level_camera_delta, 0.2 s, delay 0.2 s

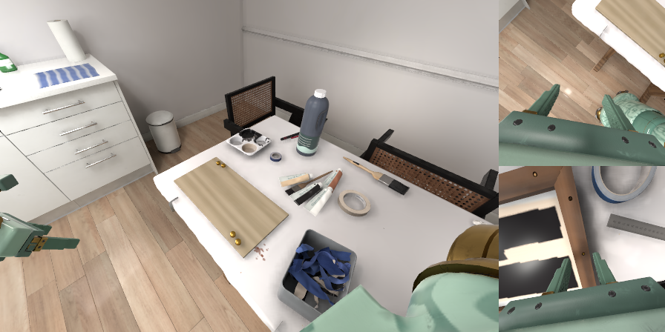R 697 552 -58, 0 100 1, 73 -1 68, 42. L -428 425 216, 14 91 39, 94 1 -35, 80. Base. Head -29 44. Camera 1364, 0 69 72, 100 0 0

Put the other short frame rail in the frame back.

R544476455500500500500 L501500500 B500500500
